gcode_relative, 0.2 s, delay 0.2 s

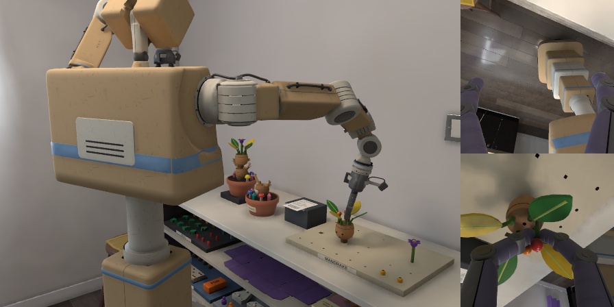R 460 -437 121, -4 21 -98, -99 -13 1, 3, tips 0 -10 145, 0 9 146. L 404 244 505, 0 0 -100, 0 -100 0, 126, tips 0 75 146, 0 -74 147. Base. Camera -736 -706 565, 84 50 -20, 51 -86 -1

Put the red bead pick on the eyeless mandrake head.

T1 G91 G1 X0.4 Y-0.2 Z-2.2 A0.0 B0.0 C0.0 S0.0
